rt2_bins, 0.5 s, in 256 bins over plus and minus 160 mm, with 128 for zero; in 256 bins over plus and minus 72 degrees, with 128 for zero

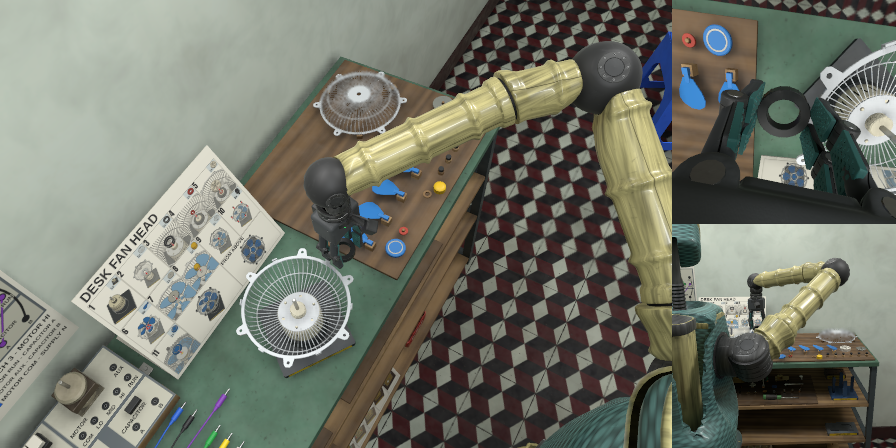R 711 -62 177, 0 -1 -100, -5 100 -1, 50. Base. Camera 247 274 1201, 43 -30 -85, -71 -70 -11

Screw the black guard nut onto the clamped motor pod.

0 125 216 141 128 128 160 163 128 128 128
